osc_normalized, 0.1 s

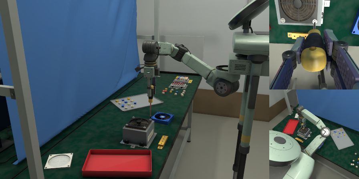R 616 223 270, 0 0 -100, 2 -100 0, 30. Base. Camera 257 1463 712, 32 -89 -31, -94 -33 -2

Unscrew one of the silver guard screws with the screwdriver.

[0.003, 0.001, -0.002, 0.002, 0.000, -0.328, 0.64, 0.000, 0.000, 0.000]
